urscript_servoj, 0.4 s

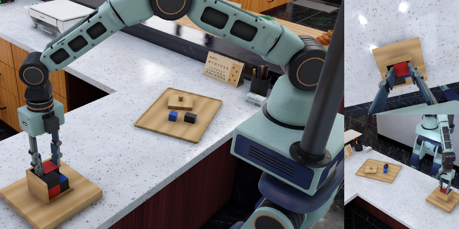R joints -42 62 5 65 -5 53 46, 486 442 111, 1 0 -100, 2 -100 0, 41. Torso joints 412. Base. Camera -278 881 793, 53 -67 -52, -75 -65 7
servoj([-0.7285, 1.0857, 0.0810, 1.1335, -0.0958, 0.9230, 0.8055])
rq_move(180)
set_torso([0.412])
set_base([0.000, 0.000, 0.0000])

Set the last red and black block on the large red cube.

servoj([-0.7297, 1.0877, 0.0794, 1.1299, -0.0935, 0.9236, 0.8131])
rq_move(152)
